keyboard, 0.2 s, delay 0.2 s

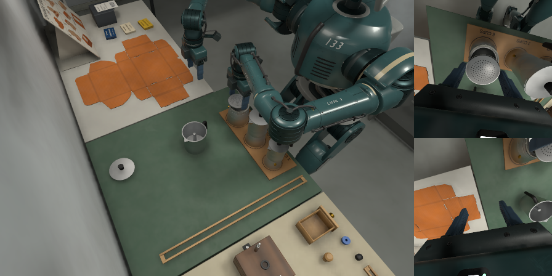R -45 710 818, 0 100 0, 48 0 -88, 70. L 117 761 716, 0 100 0, 48 0 -88, 74. Base. Camera 1674, 0 82 58, 100 0 0

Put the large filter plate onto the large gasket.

L> d3 f4 w2 x6
